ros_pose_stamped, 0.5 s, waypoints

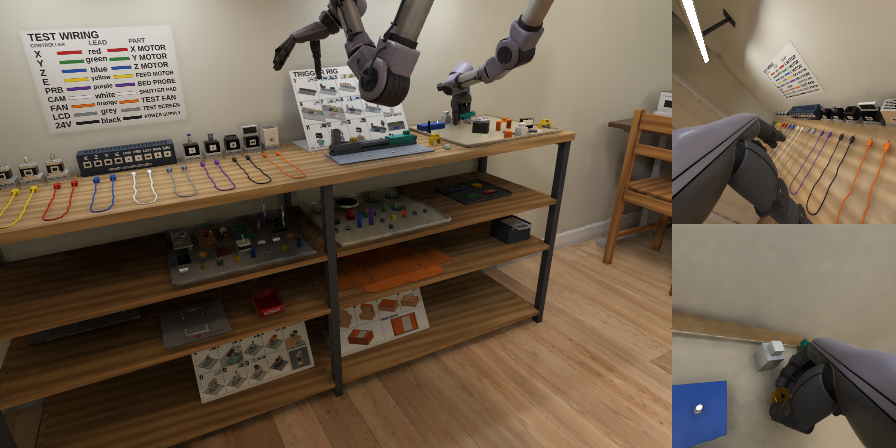R 577 -466 872, 0 0 -100, 62 -79 0, 19, tips 15 29 124, 22 63 125, 5 63 126, -11 40 64, -27 38 58. L 472 334 1141, 12 23 -97, -62 -74 -25, 96, tips 15 12 123, 26 -105 124, 5 -106 125, -16 -106 122, -40 -102 103. Base. Camera -667 1018 1236, 76 -52 -39, -58 -81 -5
right_pose: {position: {x: 0.5770, y: -0.4665, z: 0.8716}, orientation: {x: -0.945, y: -0.327, z: -0.001, w: 0.001}}
right_gripper: {position: 0.0188}
right_thumb: {thumb_x: 0.0152, thumb_y: 0.0291, thumb_z: 0.1241}
right_index: {index_x: 0.0219, index_y: 0.0629, index_z: 0.1250}
right_middle: {middle_x: 0.0050, middle_y: 0.0630, middle_z: 0.1258}
right_ring: {ring_x: -0.0114, ring_y: 0.0403, ring_z: 0.0640}
right_little: {little_x: -0.0271, little_y: 0.0378, little_z: 0.0578}
left_pose: {position: {x: 0.4724, y: 0.3342, z: 1.1406}, orientation: {x: -0.933, y: 0.336, z: -0.017, w: 0.128}}
left_gripper: {position: 0.0960}
left_thumb: {thumb_x: 0.0150, thumb_y: 0.0120, thumb_z: 0.1231}
left_index: {index_x: 0.0259, index_y: -0.1054, index_z: 0.1244}
left_middle: {middle_x: 0.0050, middle_y: -0.1062, middle_z: 0.1253}
left_ring: {ring_x: -0.0161, ring_y: -0.1063, ring_z: 0.1217}
left_little: {little_x: -0.0397, little_y: -0.1020, little_z: 0.1032}
base: {forward: 0.0000, left: 0.0000, turn_left: 0.000}

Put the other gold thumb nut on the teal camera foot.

right_pose: {position: {x: 0.5640, y: -0.4635, z: 0.9040}, orientation: {x: -0.905, y: -0.426, z: -0.002, w: -0.001}}
right_gripper: {position: 0.0038}
right_thumb: {thumb_x: 0.0168, thumb_y: 0.0440, thumb_z: 0.1197}
right_index: {index_x: 0.0209, index_y: 0.0559, index_z: 0.1230}
right_middle: {middle_x: 0.0050, middle_y: 0.0547, middle_z: 0.1226}
right_ring: {ring_x: -0.0114, ring_y: 0.0403, ring_z: 0.0582}
right_little: {little_x: -0.0271, little_y: 0.0376, little_z: 0.0536}
left_pose: {position: {x: 0.4724, y: 0.3341, z: 1.1406}, orientation: {x: -0.934, y: 0.335, z: -0.016, w: 0.127}}
base: {forward: 0.0001, left: 0.0004, turn_left: 0.000}
